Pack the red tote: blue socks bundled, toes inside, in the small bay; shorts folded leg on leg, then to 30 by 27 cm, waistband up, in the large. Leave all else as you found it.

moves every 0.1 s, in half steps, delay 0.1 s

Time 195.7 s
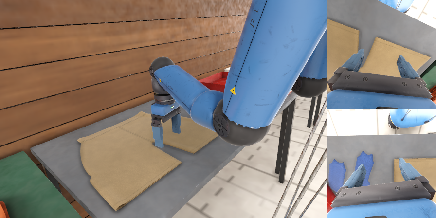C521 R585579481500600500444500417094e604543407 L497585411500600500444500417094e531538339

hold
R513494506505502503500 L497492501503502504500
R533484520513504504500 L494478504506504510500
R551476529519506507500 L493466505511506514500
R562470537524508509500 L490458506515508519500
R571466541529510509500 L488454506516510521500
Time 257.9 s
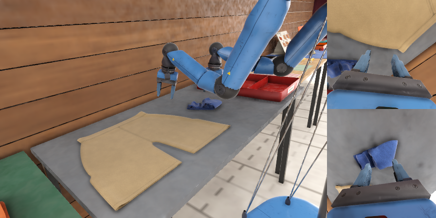C521 R559589542488599505592513463060e635551501 L495580514482597517405479522060e556555452

R526546484505518509500
R523542484505518507500
R516538490
R506532496
R500534500499500502500
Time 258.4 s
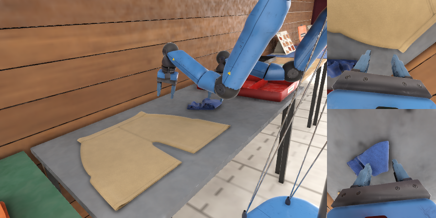C521 R565600539484598510585519451060e643557496 L495580514482597517405479522060e556555452

R499536502
R500534500
R501526498
R501516498500500500497
hold
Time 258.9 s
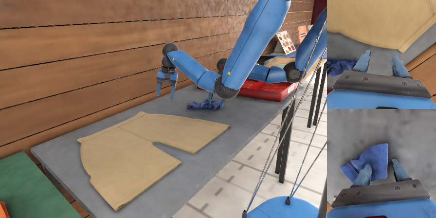C521 R564608539483598510585520451060e644557495 L495580514482597517405479522060e556555452

R497504501
R494504504
R490502506499500497479
R490502506499500497470
R494504504
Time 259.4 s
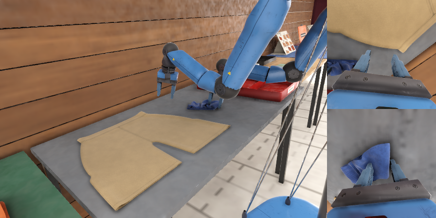C521 R562608540483598510585520451036e642556496 L495580514482597517405479522060e556555452

R494506504499500497490
R494506504498500499490
R494506504498500499490
R496506503499500497490
R497508501499500497493
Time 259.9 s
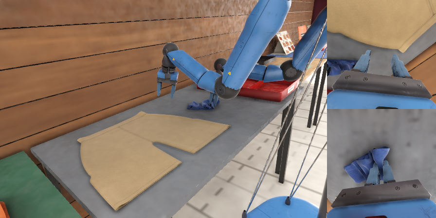C521 R560608541483598510585520451013e640555497 L495580514482597517405479522060e556555452

R500508500500500500493
R500506500500500500494
R500506500498500499494
R500508500
hold
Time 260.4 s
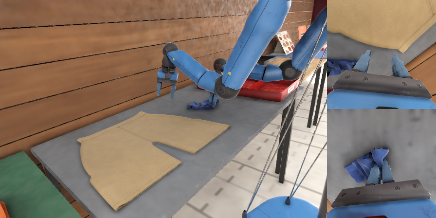C521 R560608541483598510585520451012e640555497 L495580514482597517405479522060e556555452

hold
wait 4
R499482502500500500500
R496458503
R496446505502500501500
R497440505
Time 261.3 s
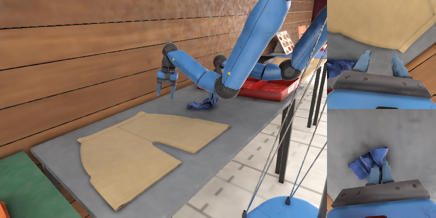C521 R560600542482598510585520451011e639555498 L495581514482597517405479522060e556555452

R507432508504502506500
R516424512506504510500
R520422514508504511500
R521424517508504511500
R532436522509504509500
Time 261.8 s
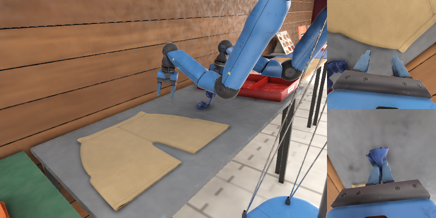C521 R563580545475595517581530450011e642555498 L495580514482597517405479522060e556555452

R544452523509504509500
R550460524509504509500
R551458527510504507500
R550458526510504507500
R550462524510504507500
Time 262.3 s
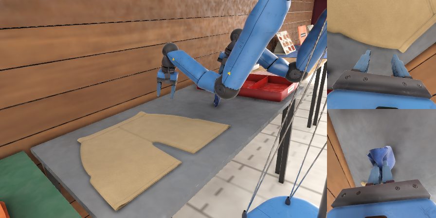C521 R577568552469591526577541450011e649558498 L495580514482597517405479522060e556555452

R556472527509504504500
R564482529508506502500
R568488528506506501500
R568488528506506501500
R568488528506506501500
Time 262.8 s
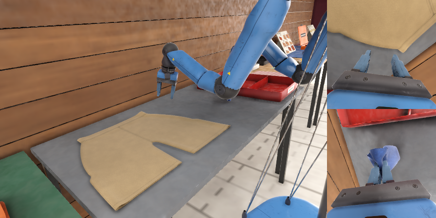C521 R594562559468589534573546450011e657561496 L495580514482597517405479522060e556555452

R563490526506506501500
R539494516504504500500
hold
R500500500
hold
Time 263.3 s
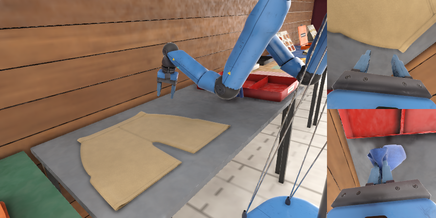C521 R603561563469588537572547449011e661562495 L495580514482597517405479522060e556555452

hold
hold
hold
hold
R500498500502500501500
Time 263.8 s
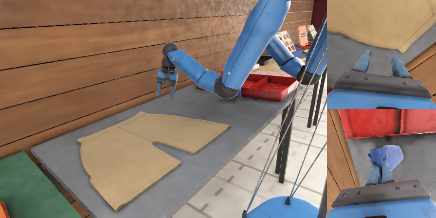C521 R603561563469588537572547449011e661562495 L495580514482597517405479522060e556555452

hold
hold
hold
hold
hold
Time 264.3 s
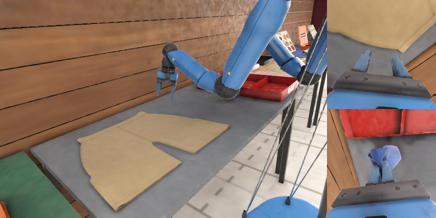C521 R603561563469587537572547449011e661562495 L495580514482597517405479522060e556555452

hold
hold
hold
hold
hold
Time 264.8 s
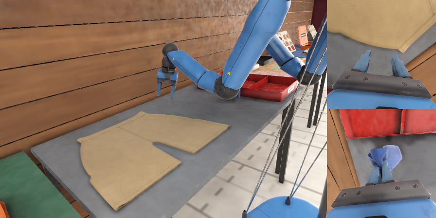C521 R603561563469587537572547449011e661562495 L495580514482597517405479522060e556555452

hold
hold
hold
hold
R518482509505502503500
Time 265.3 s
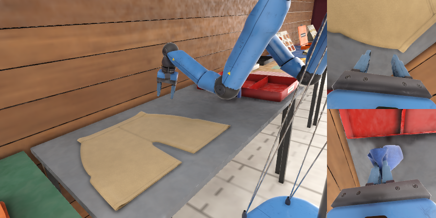C521 R603561563469587537572547449011e661562495 L495580514482597517405479522060e556555452

R538466518508504506500
R546460520510506507500
R545462522511506505500
R551476529509506500500
R554490535506506496500
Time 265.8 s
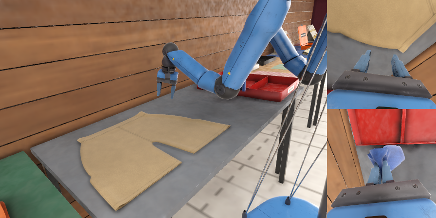C521 R615552569468583546568554450011e664562496 L495580514482597517405479522060e556555452

R558496537505506494500
R560496538505506494500
R560496538505506494500
R560496538505506494500
R560496538505506494500
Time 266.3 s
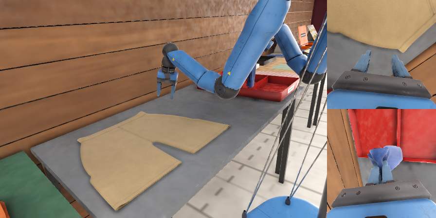C521 R631551579475582551569552449011e667562499 L495580514482597517405479522060e556555452

R558498537505506494500
R552504536503506495500
R548510534499506493500
R546514533497506492500
R546514533496506494500
